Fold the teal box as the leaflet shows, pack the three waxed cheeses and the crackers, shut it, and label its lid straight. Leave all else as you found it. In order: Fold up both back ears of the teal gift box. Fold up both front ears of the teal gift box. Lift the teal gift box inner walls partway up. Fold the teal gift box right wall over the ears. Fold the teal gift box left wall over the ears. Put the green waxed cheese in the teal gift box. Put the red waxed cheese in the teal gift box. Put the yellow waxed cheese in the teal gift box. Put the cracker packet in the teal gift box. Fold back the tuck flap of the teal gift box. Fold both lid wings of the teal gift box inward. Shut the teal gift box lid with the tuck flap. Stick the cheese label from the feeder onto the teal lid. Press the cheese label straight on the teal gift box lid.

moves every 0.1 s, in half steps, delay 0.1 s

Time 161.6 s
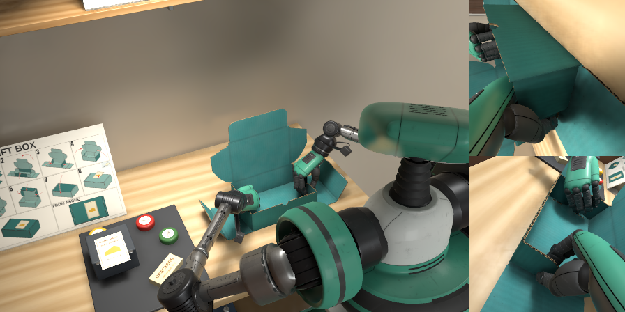C538 R549757528506599484408500461000t518542624i521554625m507554625r488545620l472550609e635708501 L494758516463570561409486460000t517460624i521447625m503449624r488450620l473450609e465711400

Lt503472486
hold
L500514496498498500500
Rt502527487i499487495 L500518496502498500500
L502520496502500498500
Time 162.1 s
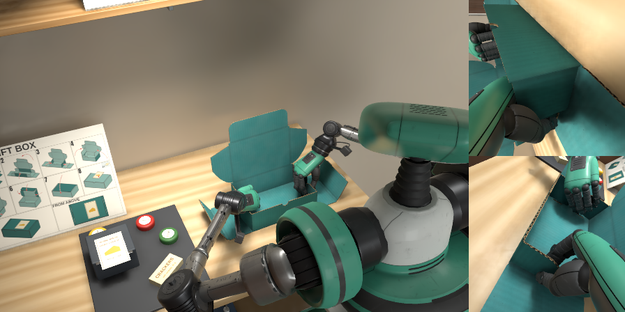C538 R549757528506599484408500461000t518542624i521554625m507554625r488545620l472550609e635708501 L494759516463570561409487460000t517460624i521447625m503449624r488450620l473450609e465711399

L502522494502500498500t502472486r500500501
Ri498488495 L502526494502500498500i498517492
L502528494
L502528494498500498500t503470485i498516493m501506497r501503499
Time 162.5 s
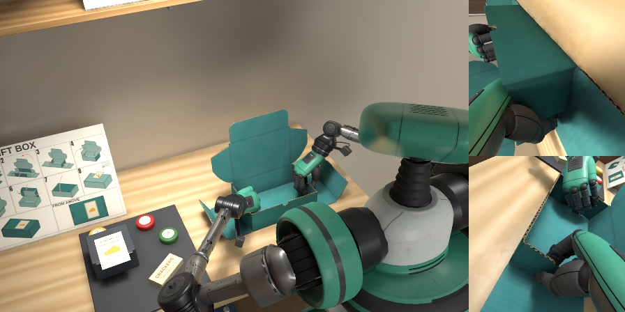C538 R549756528506599484408500461000t518542624i522554625m507554625r488545620l472550609e635708501 L494759516463567565409489459000t517461624i521449625m504449624r487450621l473450609e465712398

hold
L502528494
hold
hold
L500524494492500502500
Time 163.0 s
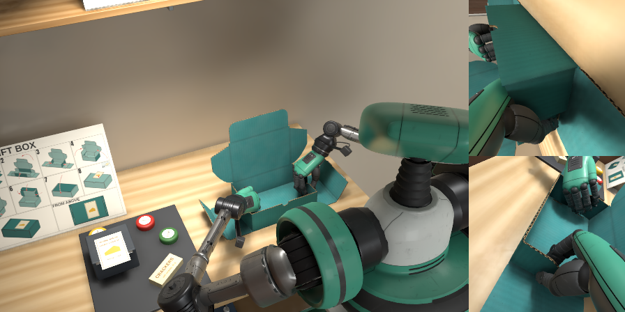C538 R549756528506599484408500461000t518542624i522554625m507554625r488545620l472550609e635708501 L494759517464566566409490459000t517462624i523450625m504450624r488451621l473450609e465712397

L498520496490500501500
L498516498488500503500
L496512500488498503500
L496506502
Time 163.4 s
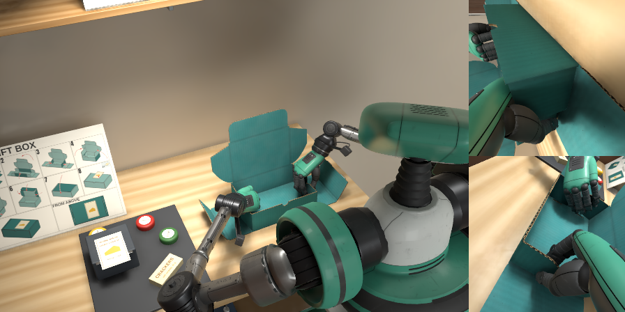C538 R549757528506599484408500461000t518542624i522554625m507554625r488545620l472550609e635708501 L494759516462568563409487459000t517462624i524449625m504450624r488451621l473450609e465711398

L496500504494500500500
L496494506494500498500
L496492506t505474487i494515492m501509495r501505497
L498496504
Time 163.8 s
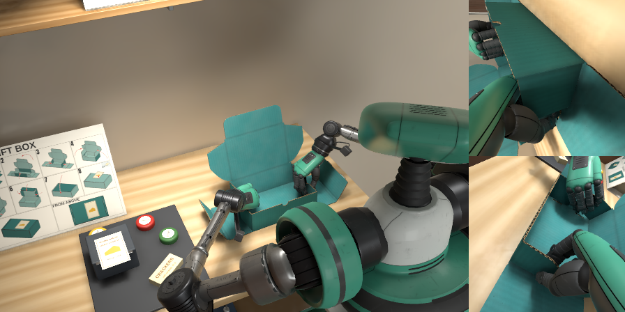C538 R549757528506599484408500461000t518542624i522554625m507554625r488545620l472550609e635708501 L493757517462571560410486460000t514458623i525450625m504446625r488448622l473450609e465711400

Li494513493m501511494r501507496l500501500
Lt506475488i494510495
Rt503527486
hold
